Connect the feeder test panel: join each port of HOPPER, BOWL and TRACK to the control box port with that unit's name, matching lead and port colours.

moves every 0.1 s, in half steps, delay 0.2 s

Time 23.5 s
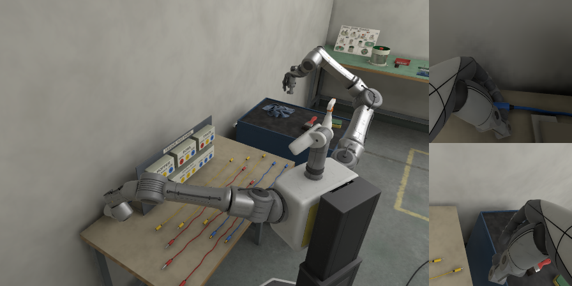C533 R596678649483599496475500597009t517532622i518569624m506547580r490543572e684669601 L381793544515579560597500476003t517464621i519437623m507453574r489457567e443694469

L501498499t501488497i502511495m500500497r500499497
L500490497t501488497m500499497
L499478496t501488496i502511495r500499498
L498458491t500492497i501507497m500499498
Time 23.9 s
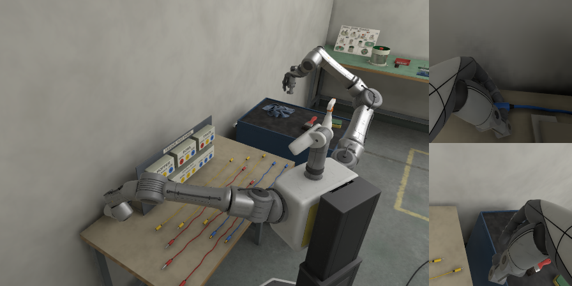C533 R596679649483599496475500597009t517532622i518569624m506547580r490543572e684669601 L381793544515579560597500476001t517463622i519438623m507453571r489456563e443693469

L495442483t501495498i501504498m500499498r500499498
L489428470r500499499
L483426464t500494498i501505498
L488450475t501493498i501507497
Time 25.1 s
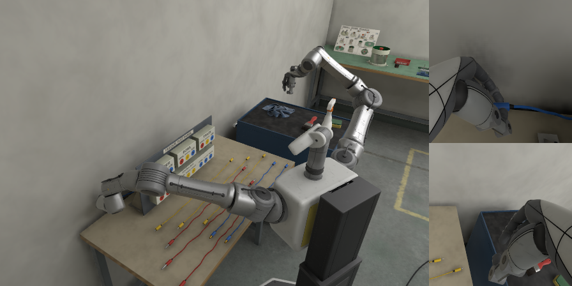C533 R596678649483599496475500597009t517532622i518569624m506547580r490543572e684669601 L377776537515579560597500476003t517463622i519438623m507451567r488453560e447680465

R501488499e497488503 Le496504501
R501484499e496484504 Le494502503
R503482497e496484504 Le494500505
R504478499e497480503 Le494500505
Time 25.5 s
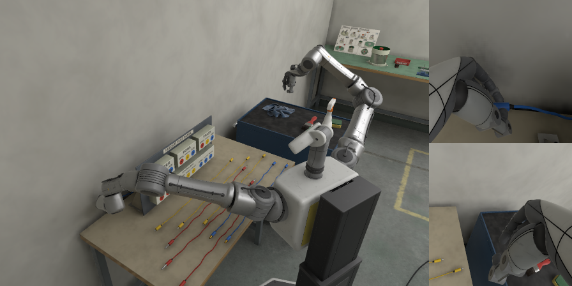C533 R596677649483599496475500597009t517532622i518569624m506547580r490543572e684668601 L377776537515579560597500476003t517463622i519438623m507451567r488453560e446680465

R504474499e496476501 Le494500505
R501470499e494472503 Le493500504
R501468499e496470504 Le493500504
R503466497e496466504 Le491500505
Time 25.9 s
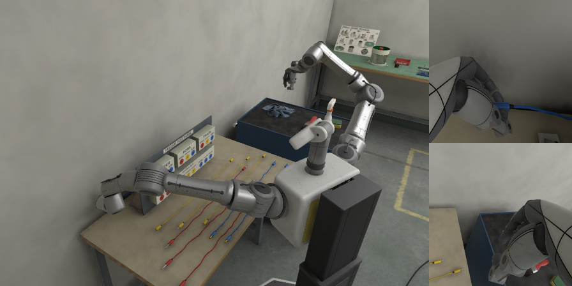C533 R596671649483599496475500597009t517532622i518569624m506547580r490543572e684662601 L377776537515579560597500476003t517463622i519438623m507451567r488453560e445679464

R503464497e497464503 Le493500507
R504462499e497462503 L503498500e493500507
R503458500e496460504 Le494500505
R501456499e496458504 Le494500505
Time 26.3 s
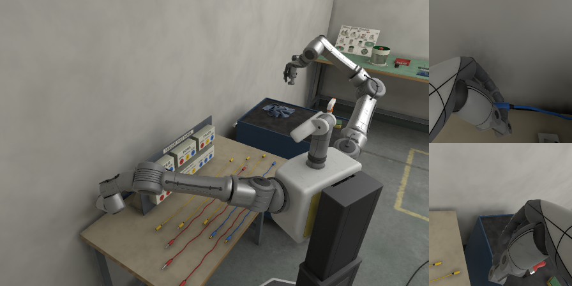C533 R596664649483599496475500597009t517532622i518569624m506547580r490543572e684656601 L377776537515579560597500476003t517463622i519438623m507451567r488453560e444678464

R503456497e496456504 Le495500507
R503456497e497456503 Le495500507
R504454499e494456503 Le497500508
R504452499e493458504 L503498497e497502508
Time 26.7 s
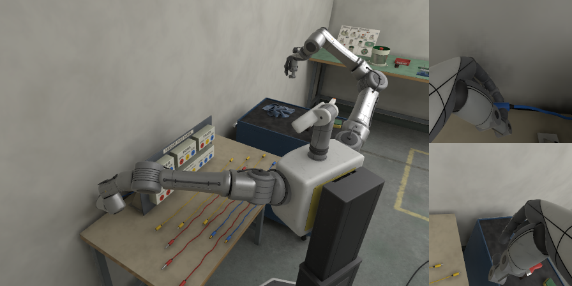C533 R596655649483599496475500597009t517532622i518569624m506547580r490543572e684647601 L377776538515579560597500476003t517463622i519438623m507451567r488453560e443677464

R503452497e493458504 Le498502510
R501452499e493456504 Le499500511
R501454499e493456504 Le501500513
R504454499e494458503 Le501502513
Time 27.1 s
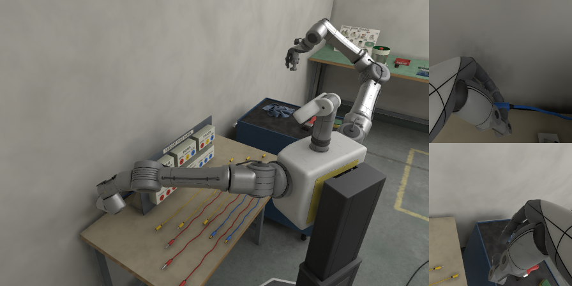C533 R596645649483599496475500597009t517532622i518569624m506547580r490543572e684638601 L377776538515579560597500476003t517463622i519438623m507451567r488453560e442676465

R504456499e494460503 Le501502513
R503458497e494462505 Le502502514
R503458497e496460504 Le504502516
R504460499e497458503 Le505502517
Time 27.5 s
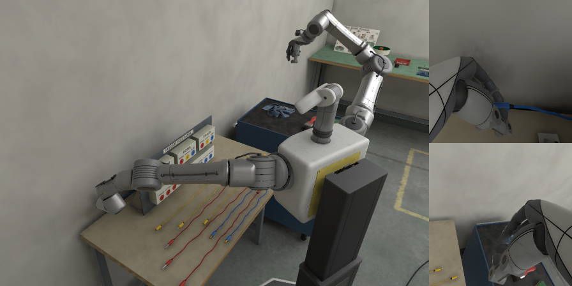C533 R596636649483599496475500597009t517532622i518569624m506547580r490543572e684629601 L377776537515579560597500476003t517463622i519438623m507451567r488453560e442676466

R504460499e497458503 Le506502519
R503462497e497460503 Le508502520
R503466497e497462503 Le509504519
R501468499e497464503 Le509504519
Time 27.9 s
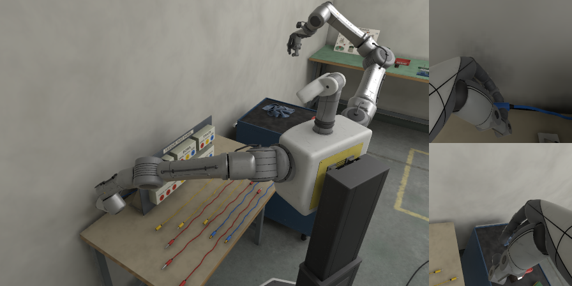C533 R596626649483599496475500597009t517532622i518569624m506547580r490543572e684617601 L377776537515579560597500476003t517463622i519438623m507451567r488453560e443675469

R503470500e496470504 Le509504519
R504472499e496476504 Le508504517
R504476499e496478504 Le509504516
R503478497e496480504 L503496497e508504515
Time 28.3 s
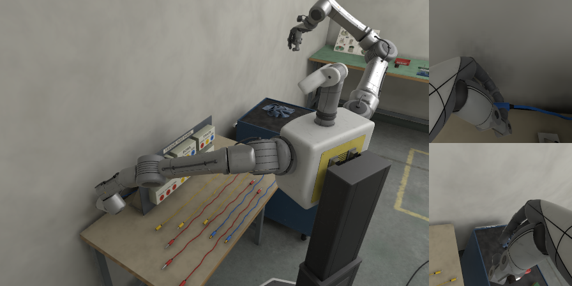C533 R596621649483599496475500597009t517532622i518569624m506547580r490543572e684612601 L377776537515579560597500476003t517463622i519438623m507451567r488453560e444676472

R503482497e496484504 L503494497e505502512
R503486497e494490503 Le505504512
R503490497e493492504
hold
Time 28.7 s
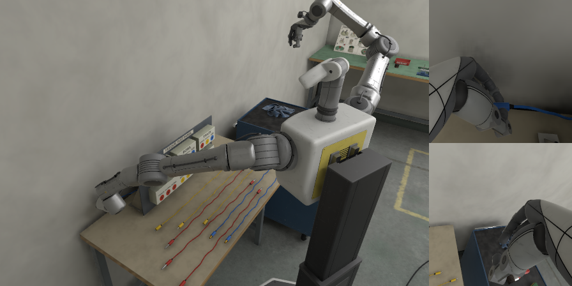C533 R596617649483599496475500597009t517532622i518569624m506547580r490543572e684607601 L377776537515579560597500476003t517463622i519438623m507451567r488453560e446676474

hold
R504498499 L502490496i501504499r500500501
L490456477
L479422454
